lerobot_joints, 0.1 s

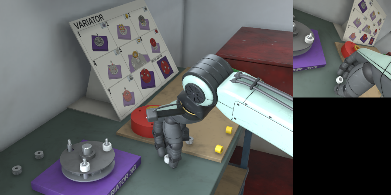R joints 12 -6 110 -20 -72 34, 505 -141 822, 0 0 -100, 71 -70 0, 26, tips 19 33 149, 31 78 150, 8 78 150, -13 48 79. Torso joints 706. Camera 238 451 1278, 44 -79 -43, -88 -48 0
{"j1.pos": 11.9, "j2.pos": -6.5, "j3.pos": 109.6, "j4.pos": -20.0, "j5.pos": -72.1, "j6.pos": 33.6, "grip.pos": 23, "thumb_x.pos": 19.4, "thumb_y.pos": 33.0, "thumb_z.pos": 148.9, "index_x.pos": 31.1, "index_y.pos": 78.2, "index_z.pos": 149.7, "middle_x.pos": 8.2, "middle_y.pos": 78.5, "middle_z.pos": 150.0, "ring_x.pos": -13.3, "ring_y.pos": 48.4, "ring_z.pos": 79.3, "t1.pos": 706.2}

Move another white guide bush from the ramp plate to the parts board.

{"j1.pos": 12.1, "j2.pos": -5.9, "j3.pos": 113.9, "j4.pos": -19.2, "j5.pos": -76.4, "j6.pos": 31.3, "grip.pos": 23, "thumb_x.pos": 19.2, "thumb_y.pos": 33.1, "thumb_z.pos": 148.9, "index_x.pos": 31.1, "index_y.pos": 78.7, "index_z.pos": 149.7, "middle_x.pos": 8.3, "middle_y.pos": 78.4, "middle_z.pos": 150.0, "ring_x.pos": -13.3, "ring_y.pos": 48.4, "ring_z.pos": 79.4, "t1.pos": 706.3}
